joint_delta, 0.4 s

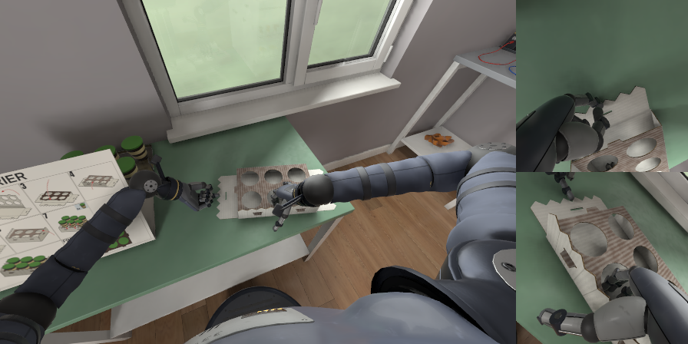R joints 65 58 -102 128 33 -60 71, 381 -172 766, -19 -2 -98, 94 28 -19, 74, tips 78 9 109, 21 94 124, 6 101 125, -13 90 120, -39 126 81. L joints 31 33 -47 98 73 -64 136, 499 25 808, 13 -97 -19, 2 -19 98, 0, tips 33 -78 95, 28 -109 121, 6 -40 64, -10 -38 59, -22 -37 55. Torso joints 661. Head -14 53. Camera 119 -16 1365, 59 -15 -79, -24 -97 0

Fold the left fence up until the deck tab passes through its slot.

R504496493472559522471502t501500499i500500500m500503501r499501500l504493508 L507484493498488497515500t500500501i500499500m500500500r500500500l500500500 T499
